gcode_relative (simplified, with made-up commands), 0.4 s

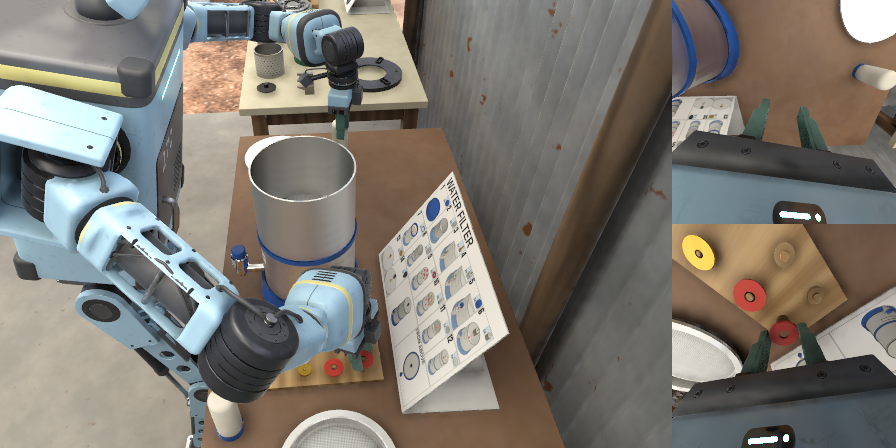R 431 -247 54, 14 -7 -99, 49 87 1, 39. L 425 247 270, 0 1 -100, 25 97 1, 39. Base. Camera 355 -800 962, 3 72 -69, 100 -6 -1

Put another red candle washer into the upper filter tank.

T1 G91 G1 X-3.8 Y14.2 Z98.9 A0.1 B-0.4 C3.6 S35.1
